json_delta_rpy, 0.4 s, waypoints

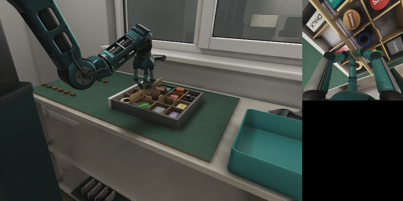R 450 -229 93, 6 0 -100, -100 1 -6, 0, tips 0 -9 149, 11 6 150, -3 2 150. Base. Camera -342 -352 407, 89 10 -43, 12 -99 1

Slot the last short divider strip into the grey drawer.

{"arm": {"position": {"x": 1.4, "y": -0.5, "z": -12.5}, "rotation": {"roll": 0.0, "pitch": 0.2, "yaw": 0.2}, "grip": 0.05, "thumb": {"thumb_x": 0.0, "thumb_y": 13.6, "thumb_z": -8.0}, "index": {"index_x": -20.8, "index_y": -11.9, "index_z": -14.9}, "middle": {"middle_x": 21.0, "middle_y": -12.0, "middle_z": -17.0}}}
